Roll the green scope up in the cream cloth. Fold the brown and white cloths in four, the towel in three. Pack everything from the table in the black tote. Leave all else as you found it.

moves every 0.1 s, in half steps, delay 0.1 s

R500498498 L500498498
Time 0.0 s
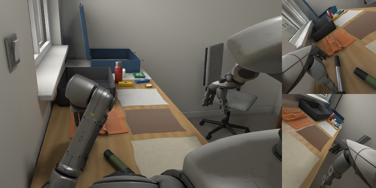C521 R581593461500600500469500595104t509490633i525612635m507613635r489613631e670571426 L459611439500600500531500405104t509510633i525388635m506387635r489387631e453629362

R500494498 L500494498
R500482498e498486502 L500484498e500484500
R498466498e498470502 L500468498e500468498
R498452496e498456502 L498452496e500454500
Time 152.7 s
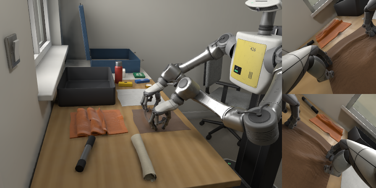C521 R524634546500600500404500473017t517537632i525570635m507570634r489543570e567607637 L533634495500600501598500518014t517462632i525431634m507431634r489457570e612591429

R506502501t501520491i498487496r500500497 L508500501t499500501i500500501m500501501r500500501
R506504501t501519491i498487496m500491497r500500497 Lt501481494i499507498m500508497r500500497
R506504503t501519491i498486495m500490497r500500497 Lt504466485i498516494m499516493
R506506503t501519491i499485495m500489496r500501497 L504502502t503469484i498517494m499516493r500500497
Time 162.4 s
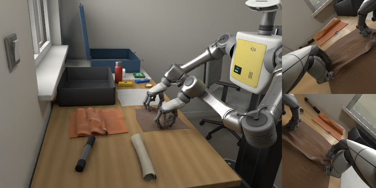C521 R528635547499600500404499471025t516536631i525577634m507577633r489543568e569609638 L540634501499600500597501522026t516464631i525422634m507423633r489457569e612596431

R500502500t498505499i500495500m500495500 L500500498t496521505i501492502m500493503
R500502500t496488504i500505502m500505502r500500501 L500500500i501488502
R498502500t496479506i501509503m500508503r500500504 L498504500t499506501i501494501m500499501
Rt496478505i501511503m500509503r500500505 L498504500i501498501
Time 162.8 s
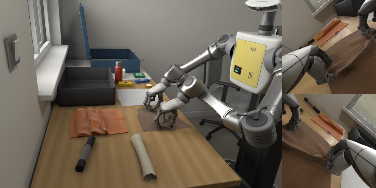C521 R528635547499600500404499471014t517540630i524569633m507572633r489543567e569609638 L540634501499600500597501522042t514477634i525418635m507419635r489457571e612596431

R496504502500500498500t498487503i501509502m500504502 L498506498t500500501i500503500m500502500
Rt498491501i501507501m500503501 L498506498t500494499
R498506500t499495501i501503501m500500501 L498506498t501484497i499506499m500506498r500500498
R498508500 L496506498t503473493i499511498m500510497r500500497
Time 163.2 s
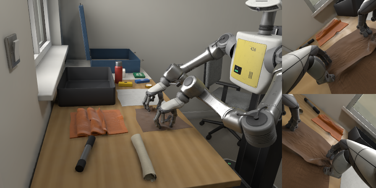C521 R527634547500600500404500471036t514525633i525577635m507577635r489543571e568608638 L539634501499600500597501522039t514476634i526420635m507421635r489457571e612596431

R498508500t500501501i500499501m500498501 Lt503467488i498517496m499516495r500500497
R498508502t500506500i500498500m500498500 L498504500t502476491i499515496m499513496r500500497
R498508502t502521495i499491498m500492497r500500497 L498504500t499490497i499508498m500508498r500500497
R498506500t504535488i498484495m499485494 Lt498499501i500504500m500504500r500500497
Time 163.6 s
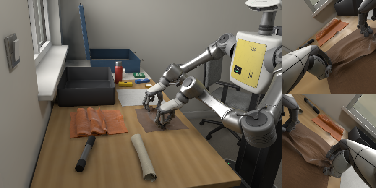C521 R526634547500600500404500471033t514526634i525575635m507575635r489543571e568608638 L539635500499600500597501522000t520448627i524433633m506434632r489457567e612596431

R498506500t504536485i498482494m499483493r500500497 L498504500t498503502i500502500m500503500r500499497
R498502500t501519492i499489497m500489497r500500497 L498504500t498505504i501501501m500501501r500499497
R498502500t500513495r500500497 L498504500t498505503r500500499
R496504500t499510497i499492498m500494499r500500497 L498504500t497509504i501497502m500498502r500501503
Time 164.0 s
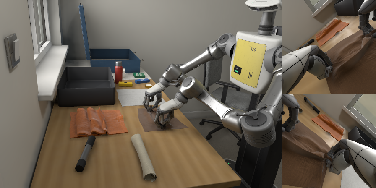C521 R526635546500600500404500471000t519549628i524564633m506562631r489544567e568608638 L538635500499600500597501522000t519452630i525436633m506436633r489456563e612596432

R496506500t500510497i499491498r500501497 L498504500t498512503m500497502r500501506
Rt499506499i500493499m500495499r500501497 L498504500t498512503i501496502m500496502r500501506
Rt499506499r500501497 L498506500t498508503i501497502m500498502r500500505
R496508500t499504499i500494499m500496499 L498506498t499502501i500496501m500499501
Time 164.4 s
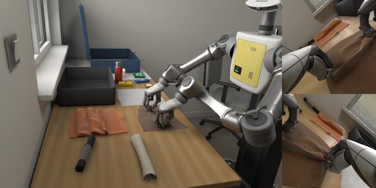C521 R525635546500600500404499471000t519548630i525563634m506562633r489544563e568608638 L537634500499600500597501522009t517460633i525435634m506435634r489457569e612595432

R496508500t499506498i499494498m500495498r500501498 L498506498t500492498i500501500m500504499r500499499
R496506500t499506499i499494499m500495499 L496506498t501483494i499507498m500508497r500500497
R496506500t501514494i499491497m499492497r500501499 L496504500t503474488i498512496m500513494r500500497
Rt501517492i498489496m499491496 L498504500t502476488i498512495m499512494r500500497
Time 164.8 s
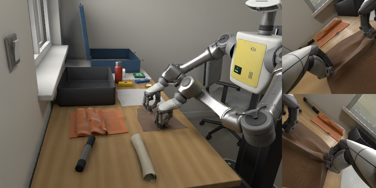C521 R524634546500600500404500471000t518547631i525562634m507561634r489546560e568608638 L536635500499600500597501522000t519450630i525439634m506441633r489457569e611595432

R498508500t502524488i498486494m499487493 Lt502477487i498513495m499510495r500500497
R496506500t502525488i498485494 L498502500t502478488i498514495r500500497
Rt503529484i497483492m500486492r500501500 L496504500t502477486i497516493m500506497r500499497
R496506500t503530483i496482492m500485492 Lt502477486i497518493m500505498r500499497
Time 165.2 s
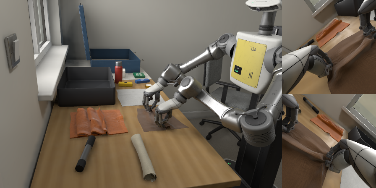C521 R524634546500600500404500471000t518548631i526562634m505559633r489546560e567608637 L536634500499600500597501522000t520444628i525438634m506451628r489457565e611595432

Rt503530483i496481492 Lt502477486r500499497
Rt503530483 Lt502477486i497519492
Rt503530483m500484492 L500506500t502477486m500503499r500499498
Rt504531482i496480491 Lt502477486i494519492r500498499
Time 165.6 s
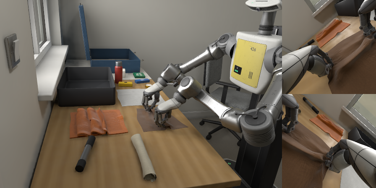C521 R523634546500600500404500471000t518548631i526561635m505558633r489547560e567608637 L536634500499600500597501522000t520442628i528438634m506454627r489455561e611595432

Rt504531482 Lt502477486
Rt503530483i494480492 L502504500t502477486i494520492
Rt503529483i491482493 Lt502476485i497522491
Rt503530483 Lt502476485
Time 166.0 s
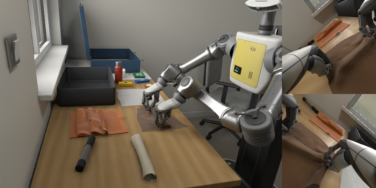C521 R523634546500600499404500471000t519550630i531559635m502554632r489547560e567608637 L536634500499600500598501522000t520442628i523436635m506455627r489453561e611595432

Rt503530483i491482492 Lt502476485
Rt503530483i492480491m503488494 Lt502476485i497523490m499503499
Rt503530482i493478490 Lt502477485
Rt503530482i497476489m502488493 Lt502476485i497524490
